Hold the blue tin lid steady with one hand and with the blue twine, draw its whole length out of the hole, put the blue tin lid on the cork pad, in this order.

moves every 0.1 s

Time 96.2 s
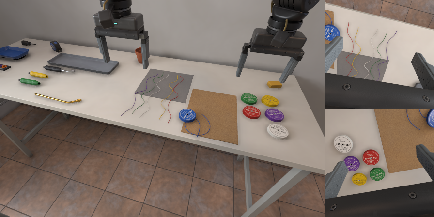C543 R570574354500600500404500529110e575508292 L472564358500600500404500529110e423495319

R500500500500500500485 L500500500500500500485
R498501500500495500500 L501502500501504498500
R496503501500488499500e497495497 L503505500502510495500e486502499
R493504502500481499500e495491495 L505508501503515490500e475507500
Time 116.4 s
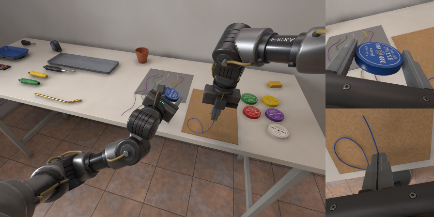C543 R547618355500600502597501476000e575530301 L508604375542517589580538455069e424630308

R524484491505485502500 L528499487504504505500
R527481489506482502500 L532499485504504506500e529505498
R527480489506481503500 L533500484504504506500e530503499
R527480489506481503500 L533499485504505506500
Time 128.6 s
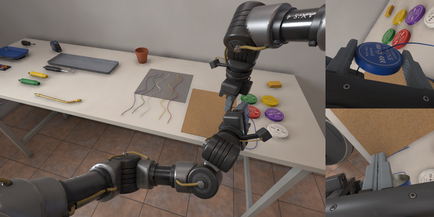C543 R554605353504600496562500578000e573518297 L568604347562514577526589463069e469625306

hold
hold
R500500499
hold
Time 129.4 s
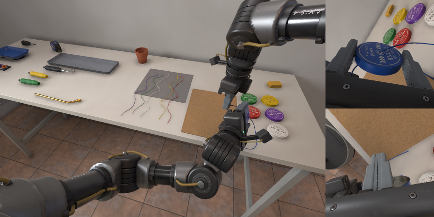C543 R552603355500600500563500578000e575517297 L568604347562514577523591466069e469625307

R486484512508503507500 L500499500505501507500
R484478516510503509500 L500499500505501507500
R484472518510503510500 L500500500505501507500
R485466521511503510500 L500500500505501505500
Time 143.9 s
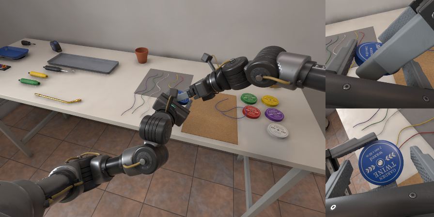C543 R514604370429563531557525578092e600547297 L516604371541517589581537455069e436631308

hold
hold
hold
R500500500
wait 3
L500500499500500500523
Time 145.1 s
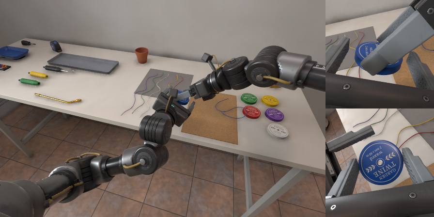C543 R514603370429563531557525578069e600547297 L516604371541517589581537455092e436631308

hold
L498499496
L495497488
R503497502 L491495480e517517475
R508492507 L489494474e527526459
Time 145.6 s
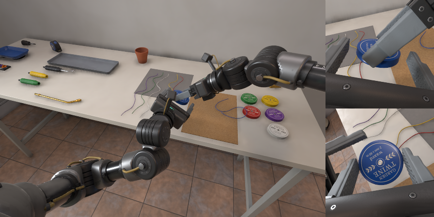C543 R514603370429563531557525578069e601547297 L514603367542517589581537455092e439634303

R516490511500502498500 L484494475e529527452
R523493511499506495500 L477492481e526522455
R526501506499510492500 L470490491e517516464
R524510498498512490500 L466489500e506509477
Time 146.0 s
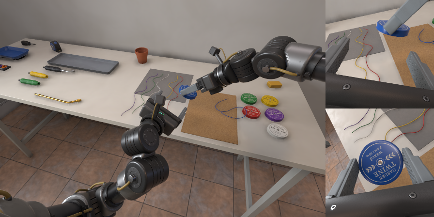C543 R522601374435567536564522574069e601543296 L505600359542518589581537455092e448643286

R523516492497513488500 L464488505e493504492
R523517490497513488500 L464487506e479499507
R523518489498514487500 L468488506
R522518489498514487500 L476491505
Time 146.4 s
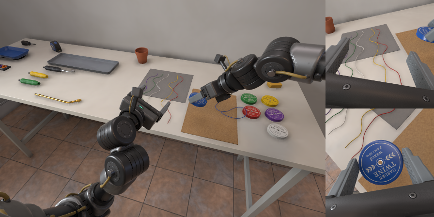C543 R532608371455578544580513559069e604539294 L491595361542517589581537455092e441643287

R521520488497513488500 L485495503
R520525488497512489500e492496503 L493498501
R515527489498509492500e494501503 L498499501
R508527491499505495500
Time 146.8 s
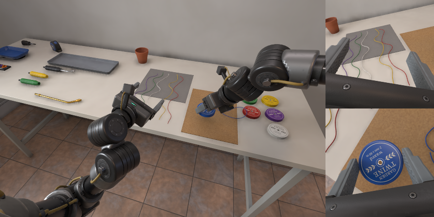C543 R540617366474584547589502545069e602537295 L487593362541517589581537455092e433641292

R502525494
R499522496
R499518497
R499513498
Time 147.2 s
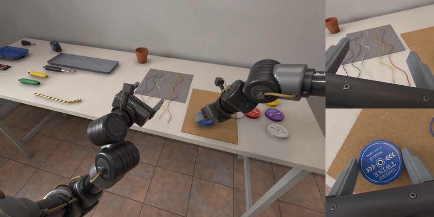C543 R540626364477585547590500544069e601542296 L487593362541517589581537455092e433641292

R500509499
R500505499
R500503500
hold
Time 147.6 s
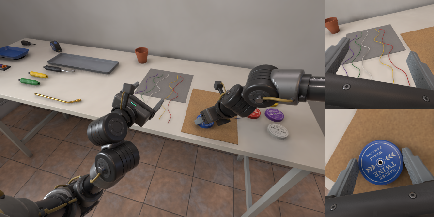C543 R540629364477585547590500544069e601544297 L487593362541517589581537455092e433641292

hold
hold
R500500499500500500523
hold
hold
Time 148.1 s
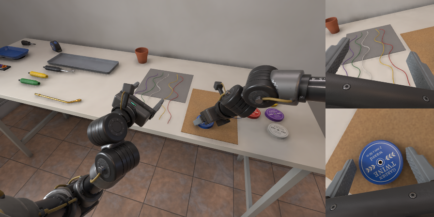C543 R540629364477585547590500544087e601545297 L487593362541517589581537455092e433641292

hold
hold
hold
R500495500
R500488500
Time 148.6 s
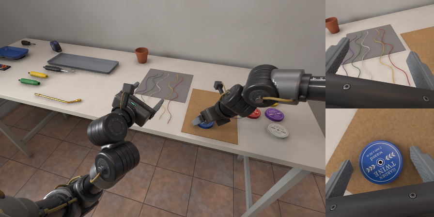C543 R540628364477585547590500544092e601544297 L487593362541517589581537455092e433641292

R500479499
R501473497
R503467493
R507465488
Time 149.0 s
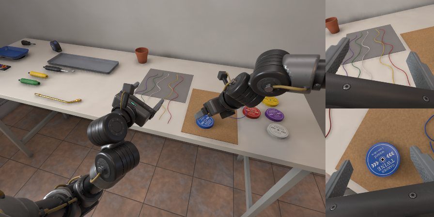C543 R541616362477585547590500544092e603537294 L487593362541517589581537455092e433641292

R509463483
R510462480e513470483
R509466481e512472483
R507474485
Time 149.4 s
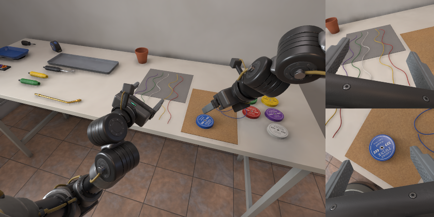C543 R545602354477585547590500544092e608526288 L487593362541517589581537455092e433641292

R504484491
R502492496
hold
hold
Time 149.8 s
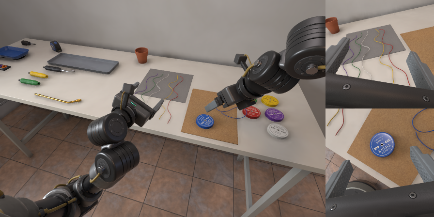C543 R545599352477585547590500544092e610523285 L487594362541517589581537455092e433641292

hold
hold
hold
hold
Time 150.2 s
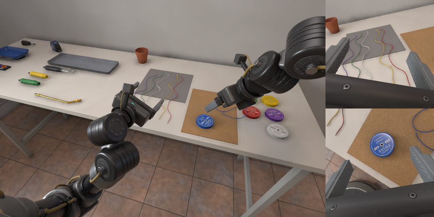C543 R545599352477585547590500544092e610523286 L487594362541517589581537455092e433641292

hold
R500500500
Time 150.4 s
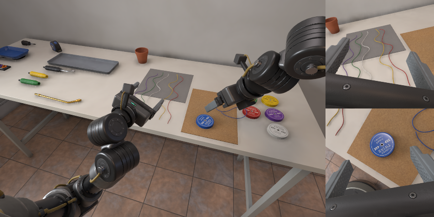C543 R545599352477585547590500544092e610523286 L487594362541517589581537455092e433641292

done
